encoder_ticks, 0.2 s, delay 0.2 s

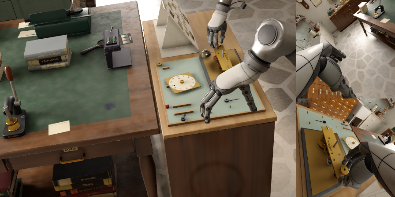R joints -5 79 2 86 109 -63 -58, 470 -651 98, 0 -1 -100, 72 70 0, 34, tips 14 25 134, 25 76 135, 7 76 135, -11 44 71. L joints 73 66 -42 121 70 -96 65, 633 235 435, 0 0 -100, -100 0 0, 104, tips 9 10 133, 25 -112 135, 6 -113 135, -11 -113 131. Torso joints 735. Base. Camera 837 1111 1172, 0 -80 -60, -99 10 -13
1991,2941,2068,3027,3290,1326,1383,34,14,25,134,25,76,135,7,76,135,-11,44,71,2882,2796,1572,3420,2841,957,2787,104,9,10,133,25,-112,135,6,-113,135,-11,-113,131,735,0,0,2048

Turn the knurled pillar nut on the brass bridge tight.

2221,2882,1967,2835,3294,981,994,35,14,26,134,25,76,135,7,77,135,-11,44,71,2882,2798,1573,3422,2842,957,2787,104,9,10,133,25,-112,135,6,-113,135,-11,-113,131,735,0,0,2048
